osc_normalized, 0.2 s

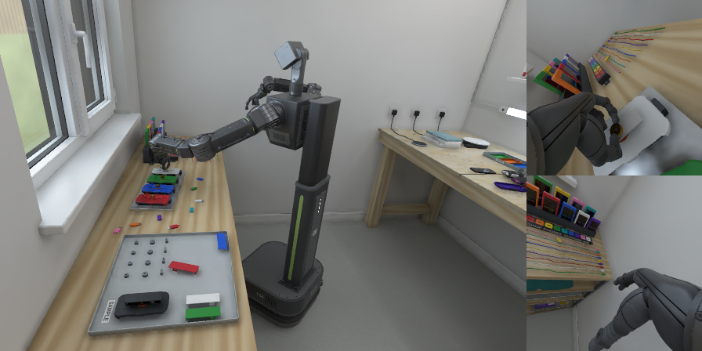R 481 -267 1082, 0 -1 -100, 100 0 0, 81, tips 13 -11 103, 20 90 104, 5 89 105, -8 34 55, -18 33 50. L 561 373 844, -1 0 -100, -68 73 1, 6, tips 9 -26 91, 21 -51 93, 5 -38 60, -9 -34 54, -18 -34 48. Base. Camera -651 1342 1525, 48 -77 -42, -82 -56 8

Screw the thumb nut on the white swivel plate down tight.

[0.000, 0.000, 0.000, 0.000, 0.000, 0.000, -0.99, 0.000, 0.000, 0.000, 0.000, 0.000, 0.000, 0.000, 0.000, 0.000, 0.000, 0.000, 0.000, 0.000, 0.000, 0.000, 0.000, 0.000, 0.000, 0.000, 0.000, 0.000, 1.00, -0.018, 0.010, 0.005, 0.014, -0.010, 0.006, 0.000, 0.000, 0.000, 0.000, 0.000, 0.000, 0.000, 0.000, 0.000, 0.000, 0.000, 0.000]
